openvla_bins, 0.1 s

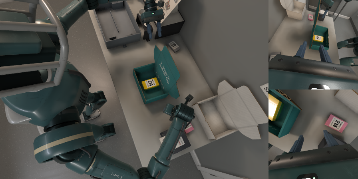R 200 125 787, 3 17 99, 91 41 -9, 69. L 115 -296 813, 21 93 29, -94 27 -19, 44. Base. Camera 1682, 7 -35 -94

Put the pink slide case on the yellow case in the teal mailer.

142 129 130 129 119 103 160 128 128 128 128 128 128 101 128 128 128
